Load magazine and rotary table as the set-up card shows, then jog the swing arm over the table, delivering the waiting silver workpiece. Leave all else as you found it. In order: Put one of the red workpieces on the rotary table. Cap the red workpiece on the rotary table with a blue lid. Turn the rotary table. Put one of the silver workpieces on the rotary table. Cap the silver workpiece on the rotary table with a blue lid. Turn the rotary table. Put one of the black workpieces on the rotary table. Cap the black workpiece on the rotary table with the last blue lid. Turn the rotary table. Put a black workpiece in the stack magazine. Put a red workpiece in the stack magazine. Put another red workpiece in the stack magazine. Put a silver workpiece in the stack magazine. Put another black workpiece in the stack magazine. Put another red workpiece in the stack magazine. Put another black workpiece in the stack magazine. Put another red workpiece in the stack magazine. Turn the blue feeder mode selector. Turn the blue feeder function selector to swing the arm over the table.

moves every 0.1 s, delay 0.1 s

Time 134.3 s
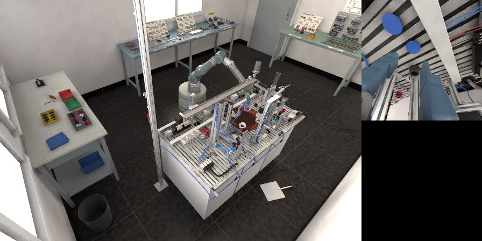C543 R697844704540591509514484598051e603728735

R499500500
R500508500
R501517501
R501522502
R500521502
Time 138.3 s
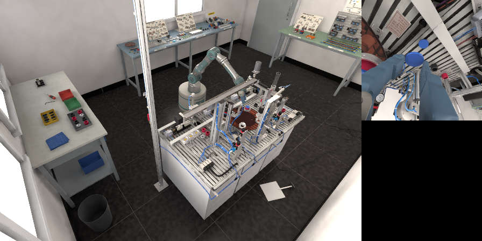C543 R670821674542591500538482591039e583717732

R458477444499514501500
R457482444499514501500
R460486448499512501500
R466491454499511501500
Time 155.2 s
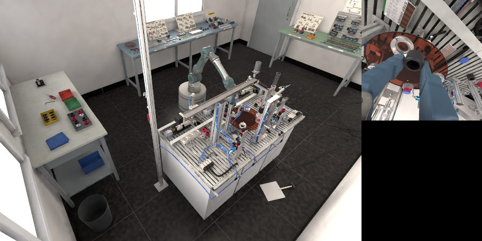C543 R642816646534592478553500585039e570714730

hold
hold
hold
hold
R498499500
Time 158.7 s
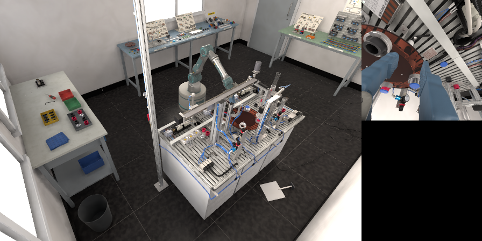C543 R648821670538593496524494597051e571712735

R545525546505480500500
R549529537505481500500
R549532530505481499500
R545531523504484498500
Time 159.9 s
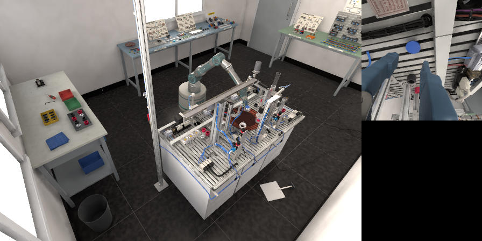C543 R682844693534591523479484596051e598729725

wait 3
R499508501
R500518502
R501523502
R500521502
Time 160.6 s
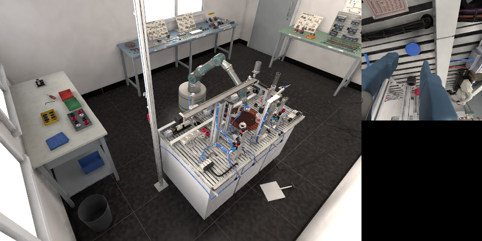C543 R682849693534591523480483596051e601732724

R499516502
R499511501499500499500
R499505500
hold
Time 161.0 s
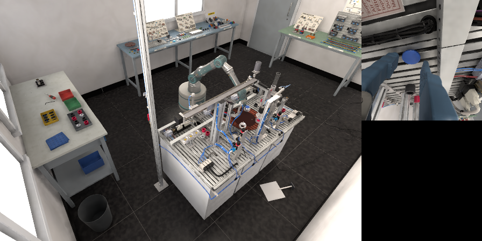C543 R682856694534591522479484597051e603734723

R499499500
hold
hold
R499500500
R499501500
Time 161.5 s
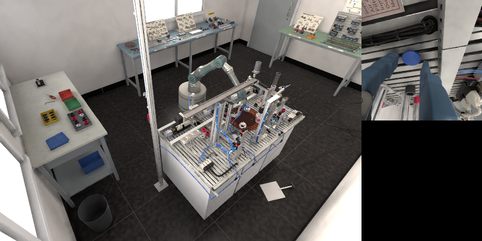C543 R682857694534591522479484597051e603734722

R499502500
R499502501
R499498500
R499498501
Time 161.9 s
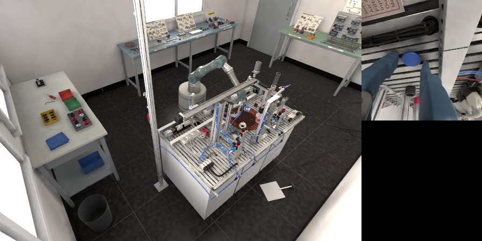C543 R682857693534591522479485597051e603734722

hold
hold
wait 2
R499499499501500500473
hold
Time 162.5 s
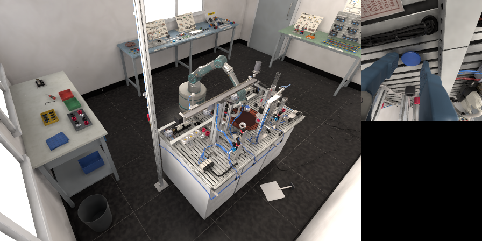C543 R683857694534591523479484597051e603735722

R499499499
hold
hold
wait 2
R498488502
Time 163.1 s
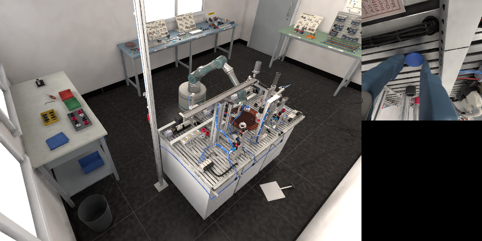C543 R683858693534591523480483596039e603735722

R495476504
R490465505500502500500
R485459503500505500500
R480454488500510501500
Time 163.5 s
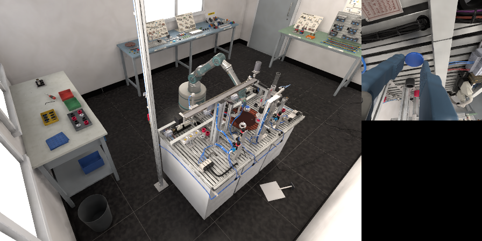C543 R679844695535591521483484597039e596726727

R476454470500517502500
R473460457500522502500
R471467451500525502500
R469473448499528502500
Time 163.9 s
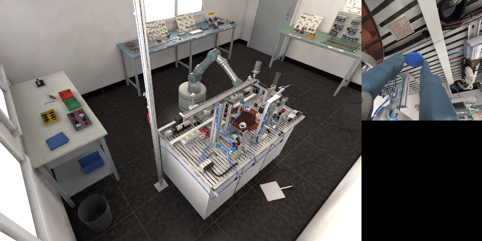C543 R668827678538592510514483598039e584719729

R468477446499529501500
R468479446499529500500
R468481447499529500500
R472484454499526499500
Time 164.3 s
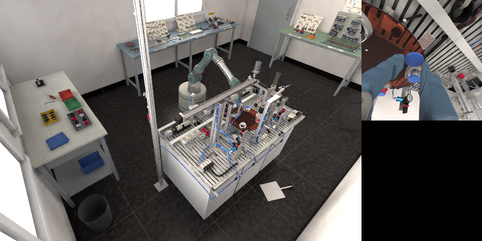C543 R655818654538592493554483583039e576717727

R477487461498521499500
R483490472498516499500
R488493482499511499500
R494496491
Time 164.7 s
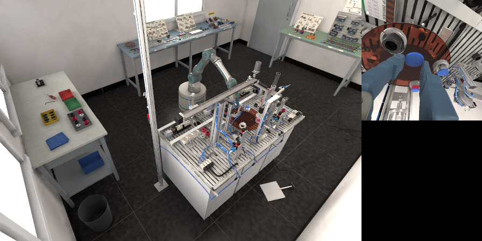C543 R647814641537591483572483567039e573717725

hold
hold
R500499501
hold
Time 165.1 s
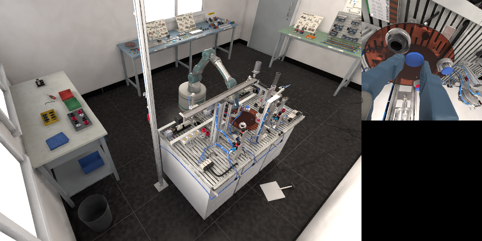C543 R646814640537591482573483566039e573717725

hold
hold
R500499502
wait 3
R490502493
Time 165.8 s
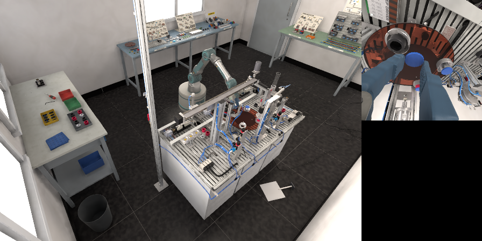C543 R647814641537591482573483566039e573717725

R481505485
R479508483
R482510486
R489511492
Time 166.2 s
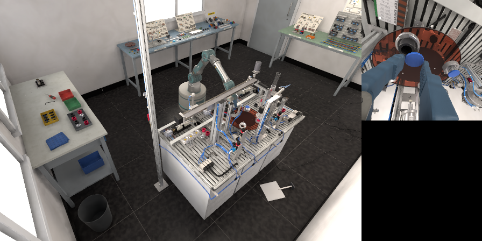C543 R640817635537591483573483566039e571718721

R496510498
R499508501
R500506501
R500505501
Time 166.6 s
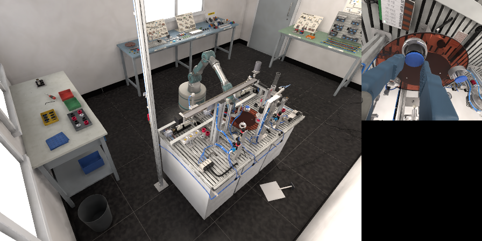C543 R638821633537591482573483566039e572719719

R500506501
R500510501
R500512502
R500512502
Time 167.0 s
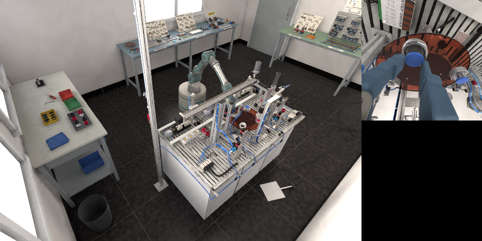C543 R638822633537591481573484566039e572720719

hold
hold
R500505502
R500500502500500500540
R500499501
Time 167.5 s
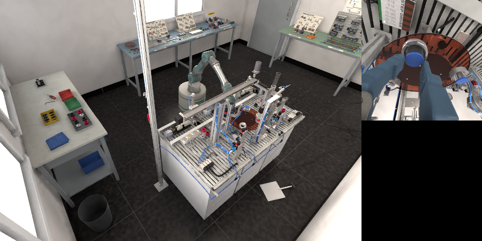C543 R638822633537591481573484566039e572719719

hold
R500498502
hold
hold
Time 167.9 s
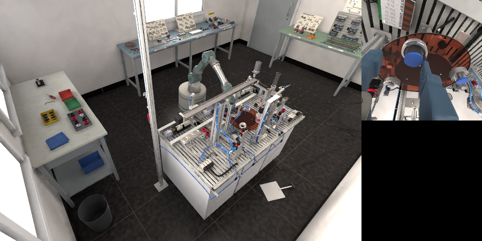C543 R638822633537591481573484566079e572719719

R500498501
R502494504
R503489509
R501481515500501501500
R500477519500503502500
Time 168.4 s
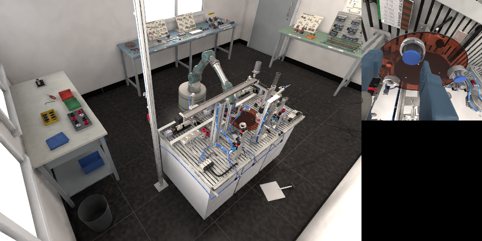C543 R639819635537591481573484566079e571717723

R512484520500508504500
R527496520500512507500
R536504519499513508500
R538504519497514506500
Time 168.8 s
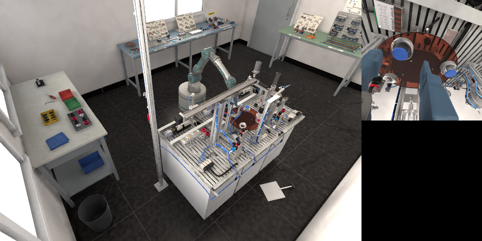C543 R646814644527594477582490556079e576716728

R537503520494514503500
R538503520492514501500
R538502520491513499500
R538502519491512496500
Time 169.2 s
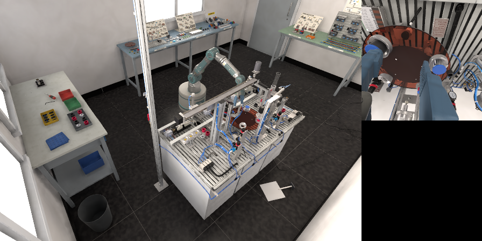C543 R663816652516592464593499538079e587719733

R538502518490511493500
R536502516490509492500
R531505510492507492500
R524509500494505492500
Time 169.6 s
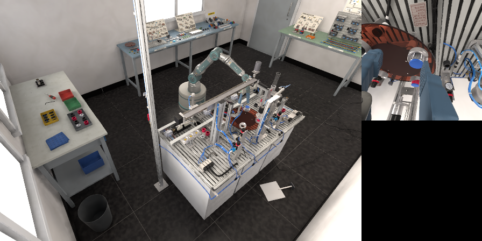C543 R681818660518583448597494523079e596722737

R513512489
R505513482
R501512482
R500510486
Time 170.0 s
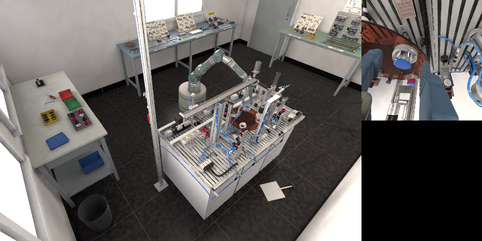C543 R686824654520582446597490521079e600727733

R499508491
R498507493
R496506495
R494504497
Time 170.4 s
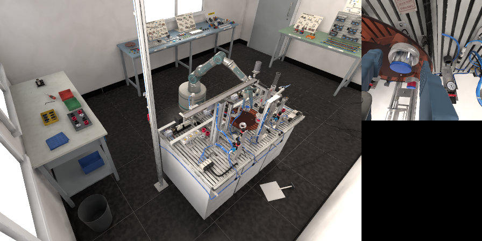C543 R686828650520581446597490521079e602729730

R490502500500499500500
R486499503501498500500
R480498505503495500500
R472499506504493501500
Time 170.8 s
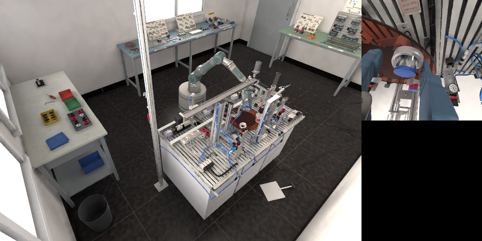C543 R682829651522582447597490524079e598726731

R465499504504493501500
R463500501505492501500
R462500497505492502500
R463501492504492503500
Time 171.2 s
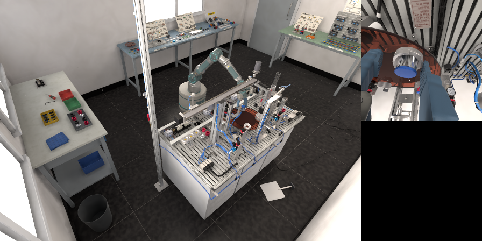C543 R670829654528585456593488535079e588720732

R464501488504492503500
R466502485504492503500
R468502482503492503500
R470502480502492503500
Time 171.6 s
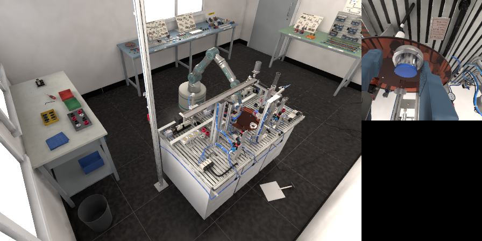C543 R655829650530589466588488546079e580718728

R472501479501492502500
R475501476499493501500
R480501477498493501500
R484500480499494501500
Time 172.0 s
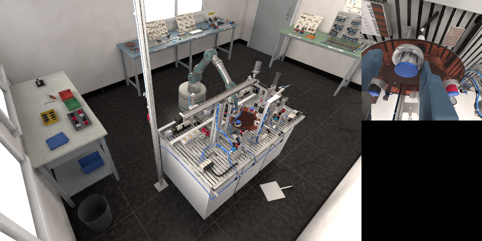C543 R645830641533590472582488556079e576718723

R489500486499496500500
R493500490499498500500
hold
R499499498
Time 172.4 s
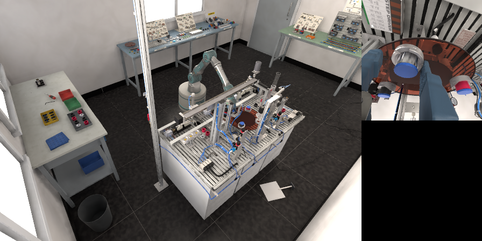C543 R641830636534590473579488560079e575719721

R501497501
R502496502
R502496502
hold
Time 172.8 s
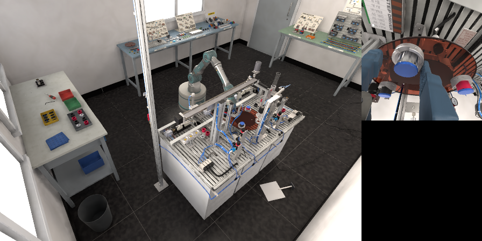C543 R642829636534590473579489560079e575719721

hold
hold
R498487507
R497476514500501500500
R503473519500503501500
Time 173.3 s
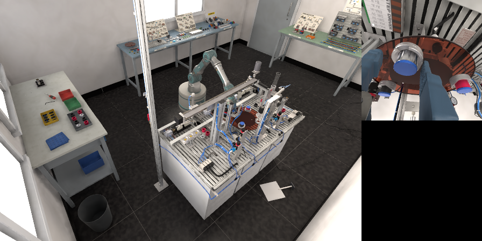C543 R642826638534590472579489560079e573717725

R514478520501506502500
R530487520501510504500
R542495520499513505500
R547500520497514503500
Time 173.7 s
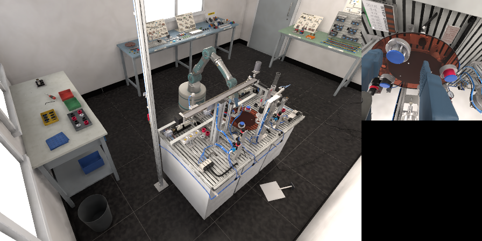C543 R651818647526591470586492551079e579716731

R545499519495514501500
R542498518493513499500
R540497517492512497500
R538497515492511495500
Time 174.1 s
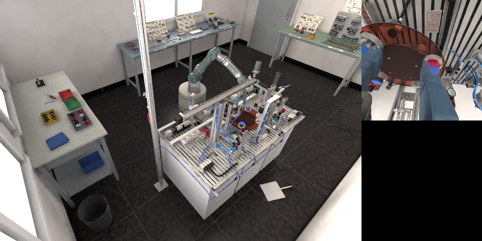C543 R671819655518589458594497533079e591720734

R536498512491510493500
R530502505492508493500
R523507497494506494500
R512511487497503496500
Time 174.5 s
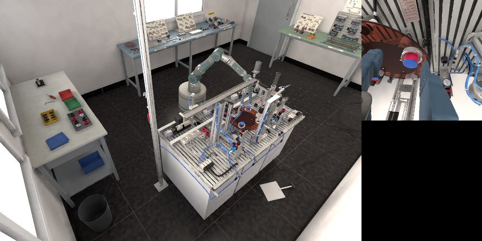C543 R686819659518582445598492520079e600725736

R504513482
R500512482
R500510486
R499509491
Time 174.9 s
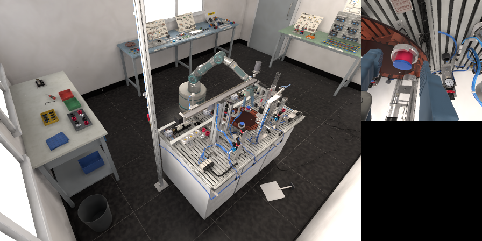C543 R688826651519581444598490519079e603730731

R498508494
R496505496
R492503498500499500500
R488500501501498500500
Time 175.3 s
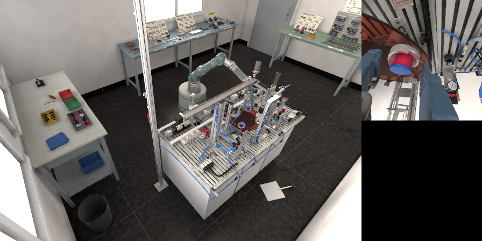C543 R688829649519581444598490519079e603730730

R484499504502497500500
R476499507503495500500
R467499509504493501500
R461500506505492502500
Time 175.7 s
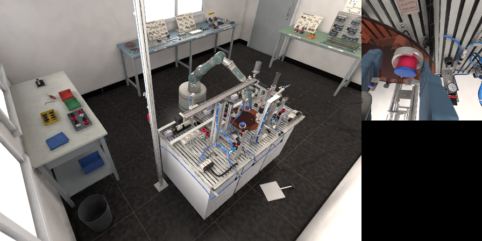C543 R681829652523582448596489526079e596725731

R460500501505492503500
R461501496505492503500
R462502492504492503500
R463503488504492503500
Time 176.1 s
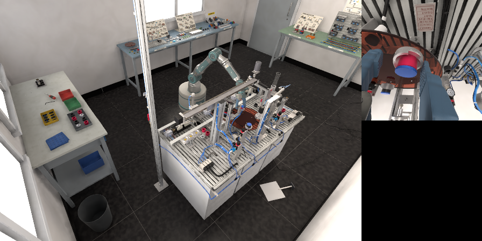C543 R666829654528586458592488537079e586719731

R466502487505491502500
R471501487504492502500
R477500489503494502500
R484500491502496502500
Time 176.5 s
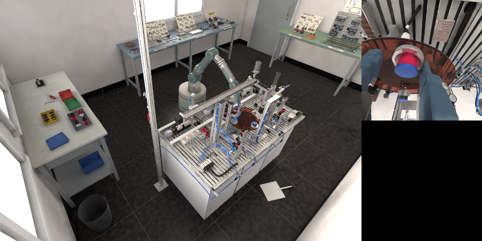C543 R653830649530589467587488547079e580718728

R490500493501497501500
R494499495
hold
R500498500
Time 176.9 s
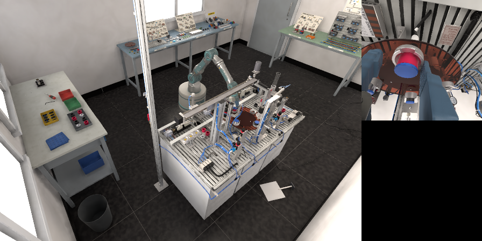C543 R650830647530590469586488550079e579718727

R501497501
R501496501
hold
hold
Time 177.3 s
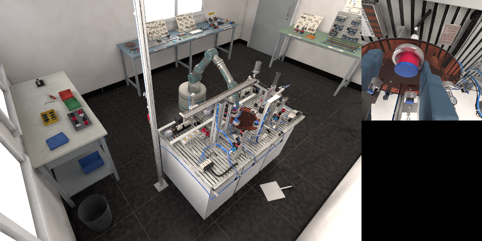C543 R651829647530590469586489550079e579718727

hold
R499490509
R498480517499501500472
R500474523499500500500
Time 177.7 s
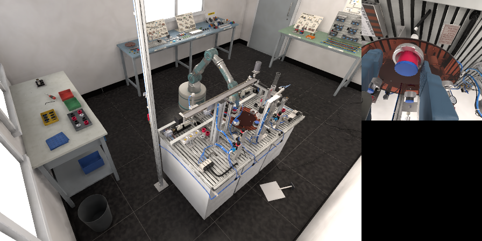C543 R651826649530590469586489550079e577715731

R507475526500498501500
R524483532500493502500
R540492537499488502500
R549500541499485502500
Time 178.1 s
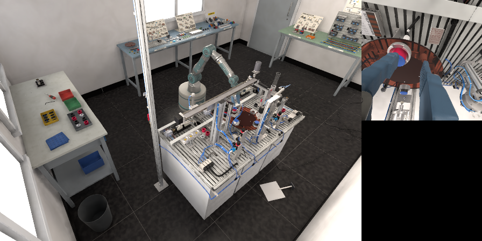C543 R658818662531590469582491556051e577713738

R551503543499484502500
R551508543499484502500
R551512542499484501500
R551517539499484501500
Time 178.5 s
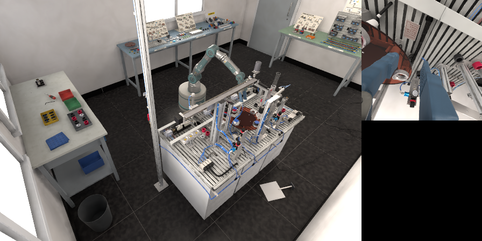C543 R680821680533591475568495573051e589717741

R551521538499485501500
R550525537499486500500
R547527535499487500500
R540525530499488500500
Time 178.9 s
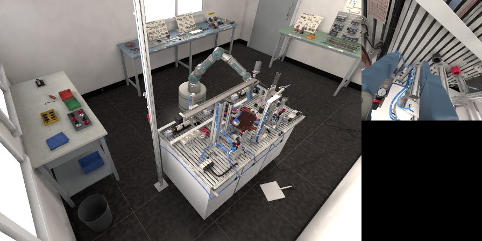C543 R702831697536591481550499586051e604726742

R533522526499490500500
R524516519500492500500
R515510513500495499500
R507504506500498499500
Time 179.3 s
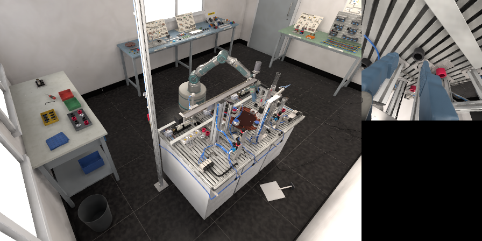C543 R716840707537592484538500592051e613733744

R501500502
hold
hold
hold
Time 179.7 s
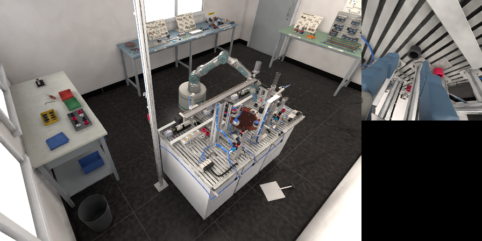C543 R717841708537591485537500593051e614734744

hold
hold
R498498499
hold
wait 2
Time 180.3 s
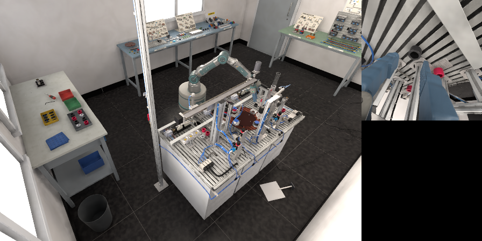C543 R717841707538591485537500593051e613733744

R503509499
R507519498
R509523497
R508520497
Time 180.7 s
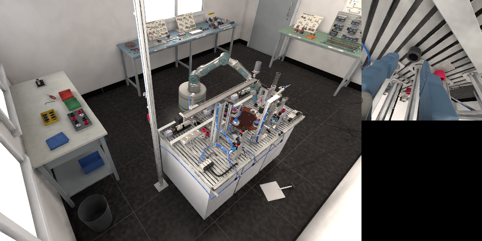C543 R720848707537592485537500593051e618738742

R506516497
R504513498
R503508498
R502506498
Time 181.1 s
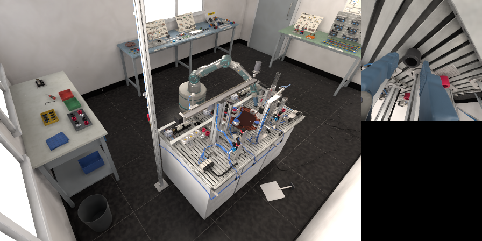C543 R722855705537592485537500593051e621743741

R501505498
R501504498
R500502499
hold
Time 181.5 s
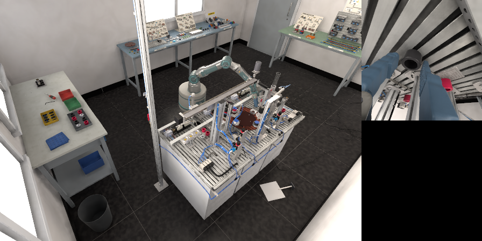C543 R723857705537591485537500593051e623745740

hold
R499498500500499499480
R499498500
R498498500500500500500
